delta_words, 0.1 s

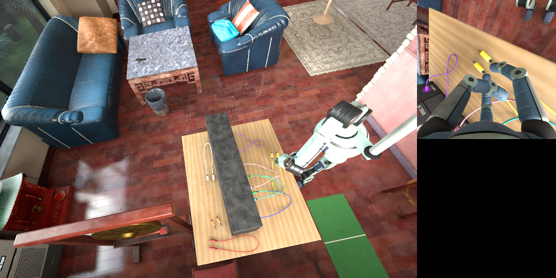R 379 1193 533, 0 80 59, 0 59 -80, 23, tips 0 28 103, 13 8 147, -13 8 146. Base. Camera 1254, -8 86 51, 100 9 0

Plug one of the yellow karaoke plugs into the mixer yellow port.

R right 2 down 9 away 1 tipaway 0 open 1t500500499i500501500m500500500 B500500500
